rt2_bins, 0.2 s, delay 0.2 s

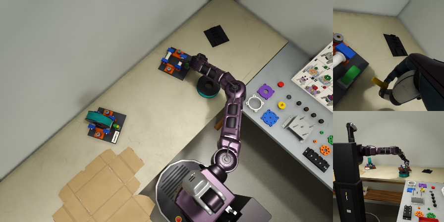R 520 -539 100, 0 1 -100, 31 -95 -1, 3, tips 12 29 104, 13 51 105, 6 38 52, -9 36 47, -18 35 42. Base. Camera 172 45 1305, 21 -20 -96, -70 -71 -1

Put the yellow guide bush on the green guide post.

0 128 128 127 128 128 128 255 128 128 128 128 128 128 128 128 128 128 128 128 128 128 128 128 128 128
